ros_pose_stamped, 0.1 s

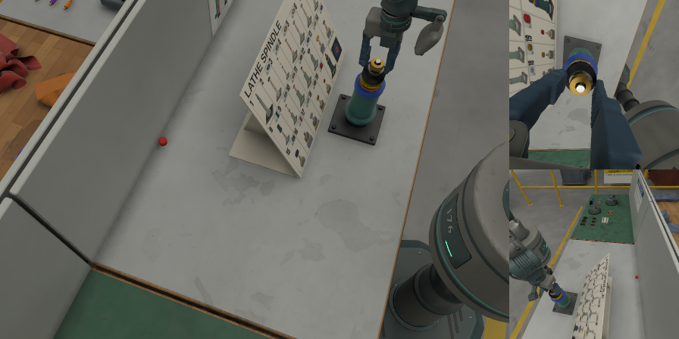R 282 -400 254, -12 6 -99, -91 40 13, 44. Base. Camera 591 341 1116, 0 -46 -89, -100 -2 1
pose: {position: {x: 0.2819, y: -0.4001, z: 0.2540}, orientation: {x: 0.544, y: -0.836, z: -0.057, w: 0.035}}
gripper: {position: 0.0443}
base: {forward: 0.0000, left: 0.0000, turn_left: 0.000}

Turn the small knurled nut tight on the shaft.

pose: {position: {x: 0.2809, y: -0.4079, z: 0.2535}, orientation: {x: 0.689, y: -0.721, z: -0.049, w: 0.046}}
base: {forward: 0.0001, left: -0.0002, turn_left: 0.000}
